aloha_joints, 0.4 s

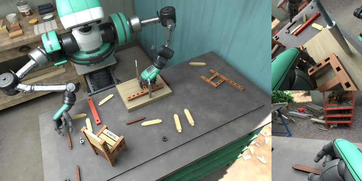R joints 94 63 -93 131 27 -107 170, 529 -279 53, 72 0 -69, 0 -100 0, 16, tips 15 25 125, 16 68 125, 6 44 75, -10 40 66, -22 39 60. L joints -46 108 60 111 130 -65 -61, 447 214 74, 0 0 -100, -1 100 0, 41, tips 14 -9 124, 13 -85 125, 6 -45 62, -10 -43 56, -22 -41 51. Torso joints 166. Base. Camera 1126 -80 843, -64 21 -74, 40 91 -9
[-0.810, 1.887, 1.041, 1.945, 2.266, -1.135, -1.064, 0.43, 0.014, -0.009, 0.124, 0.013, -0.085, 0.125, 0.006, -0.045, 0.062, -0.010, -0.043, 0.056, -0.022, -0.041, 0.051, 1.639, 1.095, -1.628, 2.282, 0.477, -1.867, 2.959, 0.16, 0.015, 0.025, 0.125, 0.016, 0.068, 0.125, 0.006, 0.044, 0.075, -0.010, 0.040, 0.066, -0.022, 0.039, 0.060, 0.166, 0.000, 0.000, 0.000]

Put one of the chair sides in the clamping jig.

[-0.819, 1.880, 1.035, 1.943, 2.266, -1.138, -1.094, 0.27, 0.016, -0.045, 0.117, 0.018, -0.049, 0.117, 0.006, -0.045, 0.062, -0.010, -0.043, 0.056, -0.021, -0.041, 0.052, 1.638, 1.095, -1.628, 2.282, 0.477, -1.867, 2.959, 0.16, 0.015, 0.025, 0.124, 0.015, 0.068, 0.125, 0.007, 0.043, 0.074, -0.010, 0.040, 0.067, -0.021, 0.039, 0.060, 0.166, 0.000, 0.000, 0.000]
